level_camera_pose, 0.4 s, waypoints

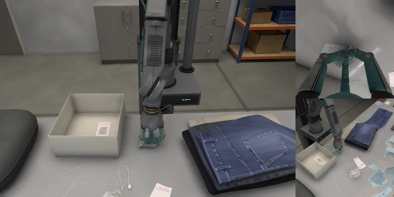R 14 650 624, 0 100 0, 7 0 -100, 5, tips 0 -6 145, 10 8 144, -9 8 145. Camera 664, 0 58 81, 100 0 0
R504663406500600500507500400005t500500500i500500500m500500500

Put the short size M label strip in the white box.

R504659406500600500507500400000t500510495i489491493m513491492
